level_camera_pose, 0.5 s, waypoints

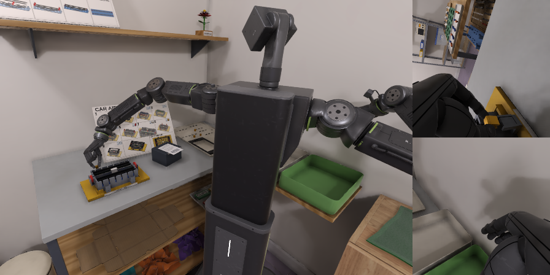R 577 271 801, -50 85 16, 33 2 94, 81, tips 13 -10 103, 18 89 104, 3 90 105, -11 90 102, -24 88 86. L -481 510 817, 34 86 -39, 77 -2 64, 2, tips 13 -28 105, 13 -49 106, 5 -37 56, -8 -35 50, -18 -34 45. Base. Camera 578, 1 40 92, 100 -4 0
R644568450450585516533502594081t500500500i500500500m500500500r500500500l500500500 L380627454534586461577498564002t500500500i500500500m500500500r500500500l500500500 B500500500

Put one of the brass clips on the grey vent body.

L380628454534586461577498564000t500495499i501505499 B500500501
